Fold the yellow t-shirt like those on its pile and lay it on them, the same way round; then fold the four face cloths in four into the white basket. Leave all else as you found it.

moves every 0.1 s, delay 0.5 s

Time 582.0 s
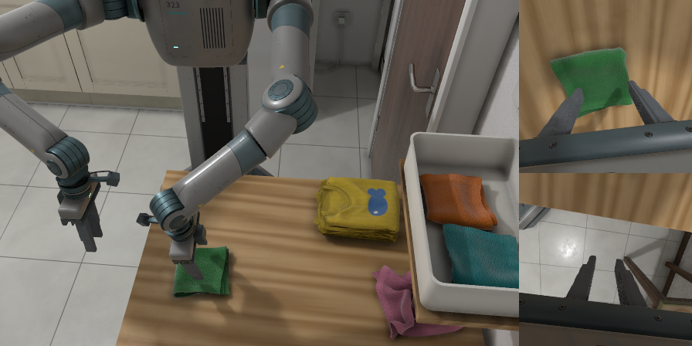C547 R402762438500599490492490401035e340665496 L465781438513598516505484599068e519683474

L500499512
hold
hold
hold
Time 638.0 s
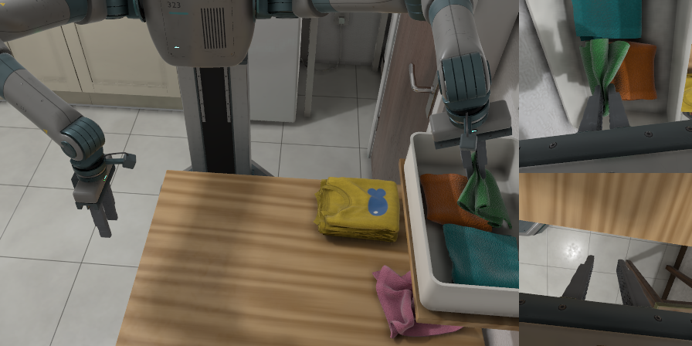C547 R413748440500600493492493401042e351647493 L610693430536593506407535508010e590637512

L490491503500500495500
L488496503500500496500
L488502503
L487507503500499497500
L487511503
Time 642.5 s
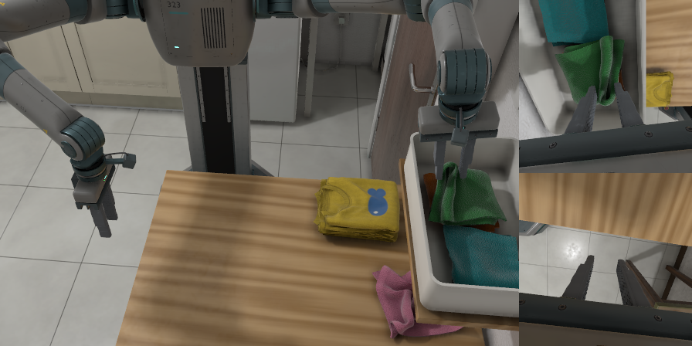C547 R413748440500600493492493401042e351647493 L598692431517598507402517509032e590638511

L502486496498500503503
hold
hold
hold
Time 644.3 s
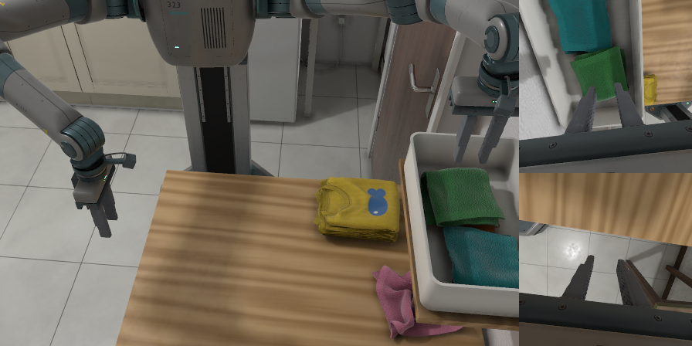C547 R413748440500600493492493401042e351647493 L601677426503600503400503509033e580635504

L453500500e502493506
L449501501498500498500e501492506
L449502503e499493504
L450503504498500499500e498494502
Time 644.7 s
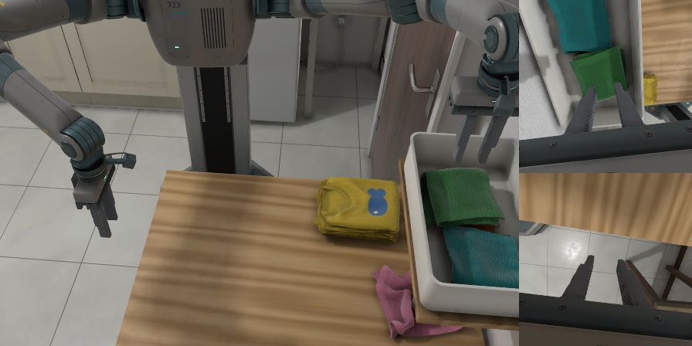C547 R413748440500600493492493401042e351647493 L601677426503600503400503509033e580635504

L452504505498500499500
L453505507498500498500
L453508510499499496500
L452512513499497494500
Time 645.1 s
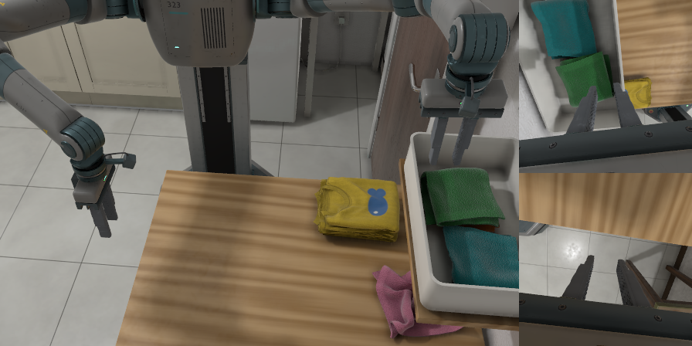C547 R413748440500600493492493401042e351647493 L587677425506600501401506509030e582633507

L451518516500496493500e490495495
L450525517500495492500e487495493
L451532519500495492500e485497490
L452537520500495492500e484501488
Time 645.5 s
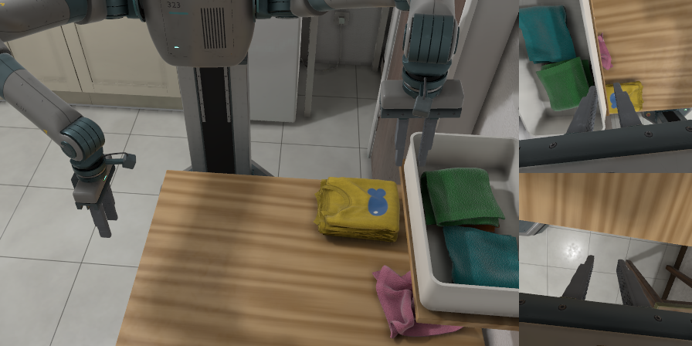C547 R413748440500600493492493401042e351647493 L572679426509600499401509509030e582630509

L457541519500495492500e483504485
L462544518500495493500e481506483
L471546515500494493500
L480547512500495492500
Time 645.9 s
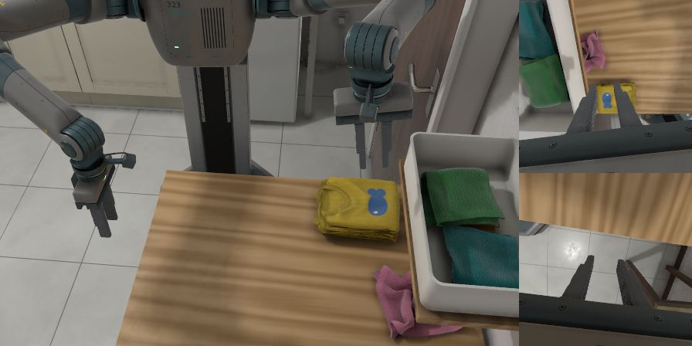C547 R413748440500600493492493401042e351647493 L556685430517598499402517504030e581628508

L490547508500496491500
L497550505500498489500
L503554503500499488500e480521477
L507559502500500487500e483531475
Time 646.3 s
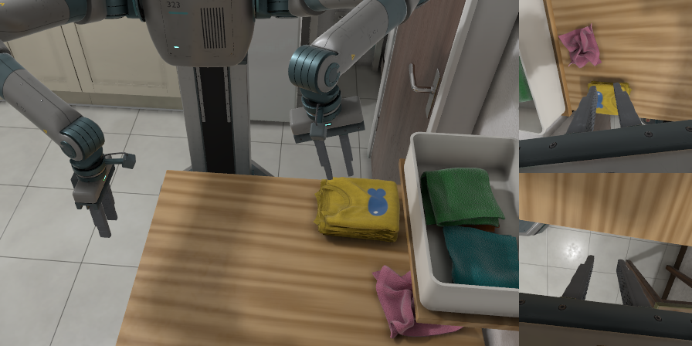C547 R413748440500600493492493401042e351647493 L542699436527596501404527498030e576628505

L511562501501500487500e487540475
L513564500501500488500
L516563499500500488500e489550477
L517561499500500487500e488552479
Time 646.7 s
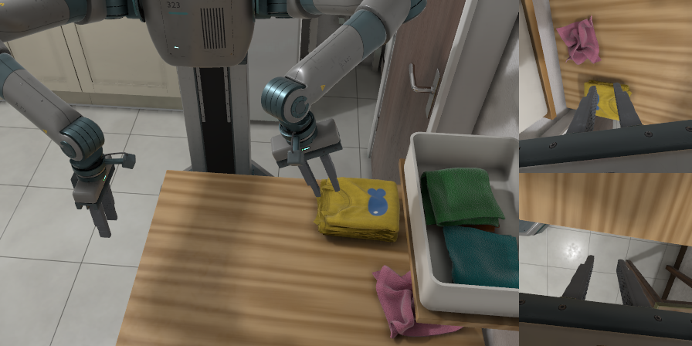C547 R413748440500600493492493401042e351647493 L539715438537593502407537494030e571633499

L518557499500501487500e486549481
L520552499500501488500e484543483
L522545498500501491500e492538489
L525540497500500494500e503540495
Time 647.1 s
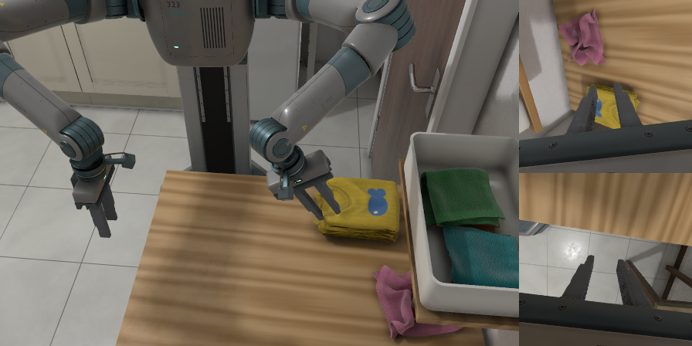C547 R413748440500600493492493401042e351647493 L542735438550587504414550495030e566643491

L530536497e511536500
L536535496500500498500e516534504
L541532495e519534506
L544529494499500498500e520532508
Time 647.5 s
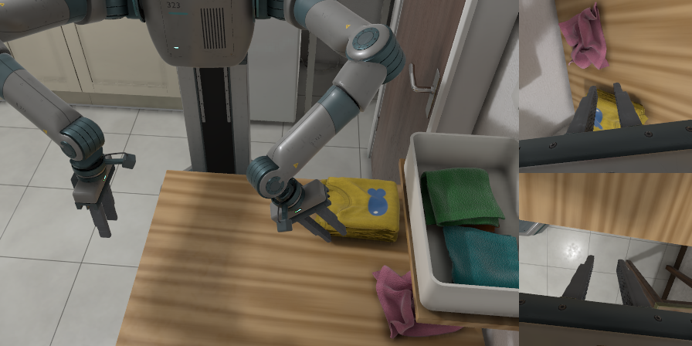C547 R413748440500600493492493401042e351647493 L548754437562579504422562495030e563658485

L548525494
L548522494499500498500
L535514496
L519507498
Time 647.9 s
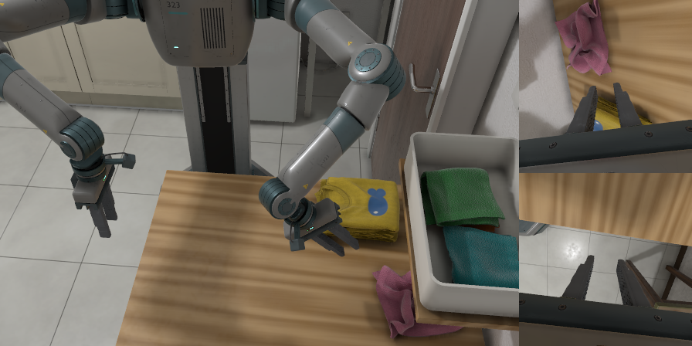C547 R413748440500600493492493401042e351647493 L558766435565576504424565496030e565669485

hold
hold
hold
hold
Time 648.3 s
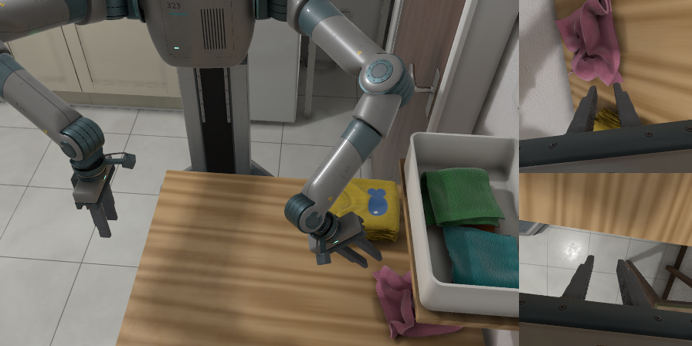C547 R413748440500600493492493401042e351647493 L573775433566575504425566495030e572678488

hold
L500499501
L501499500
hold
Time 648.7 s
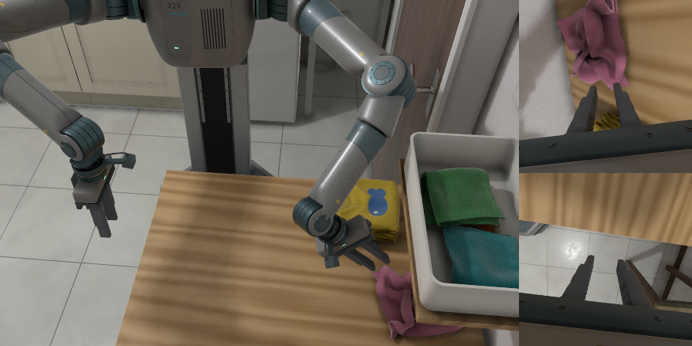C547 R413748440500600493492493401042e351647493 L576776433567574504426567495030e574680489

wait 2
L507499484500502498504e492514496
L514499468500502496508e482519492
L518501458500503495500e474523488
L519501458500503494504
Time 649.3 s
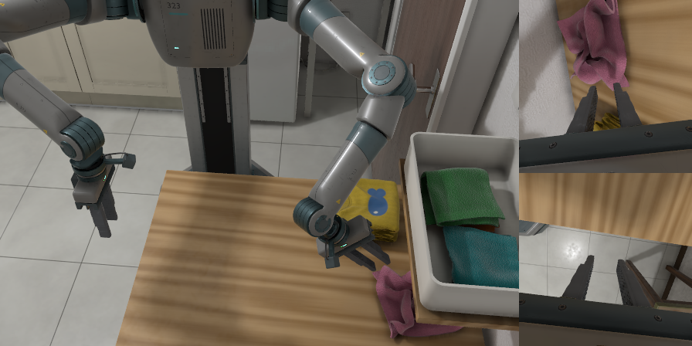C547 R413748440500600493492493401042e351647493 L577776433567574504426567495030e574680489

L516503464500504493500
L514503472500504494500
L512505481499503495500
L510507488
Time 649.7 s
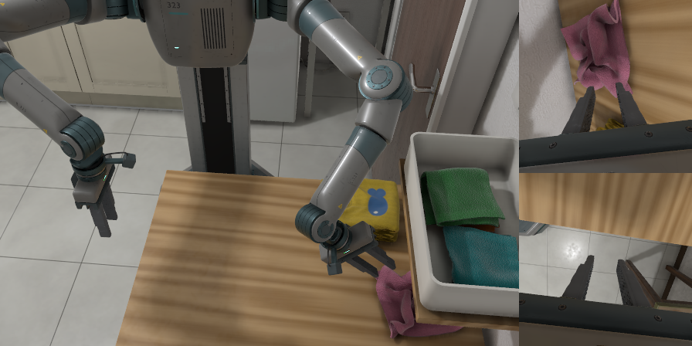C547 R413748440500600493492493401042e351647493 L579776427568573503427568496038e572682488

L508512492
L506516494
L505520497
L504521498
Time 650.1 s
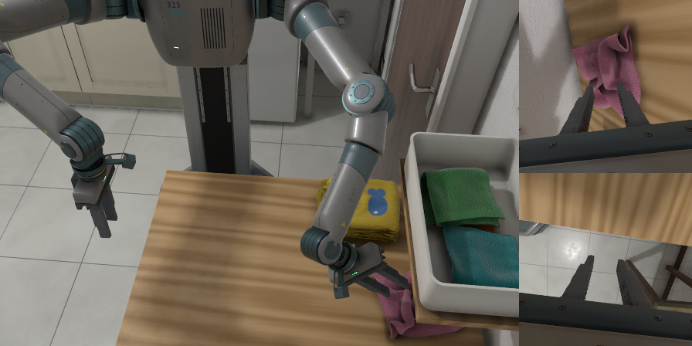C547 R413748440500600493492493401042e351647493 L585778415573568502432573499042e564688484

L502516500
hold
hold
hold
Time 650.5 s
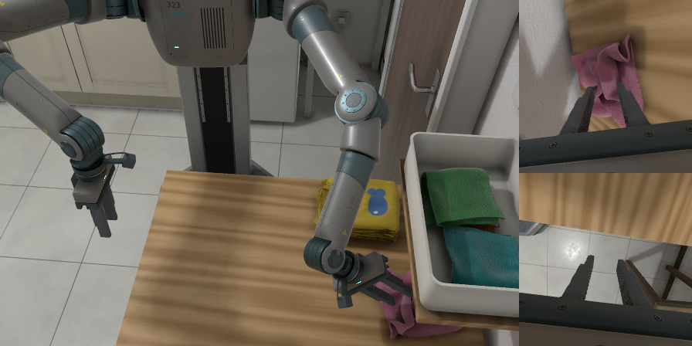C547 R413748440500600493492493401042e351647493 L587782412574567501433574499042e560693483

hold
L491502498500500501500
L482502495500500502500
L473502492500500503500
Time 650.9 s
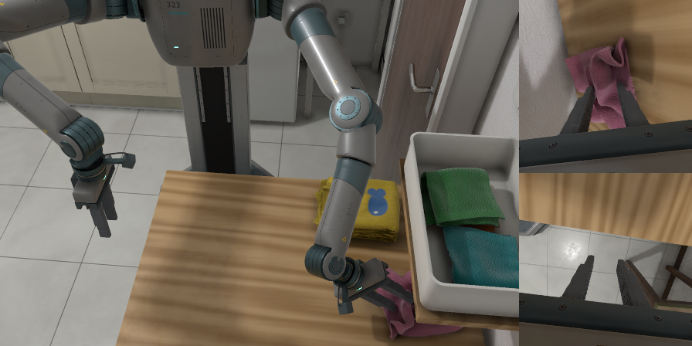C547 R413748440500600493492493401042e351647493 L588787412575567500433575499042e557698483

L468502492500500503500
L465502493500500503500
L463502495500500503500e470506493
L462502497500500503500e470505493
L460502498500501504500
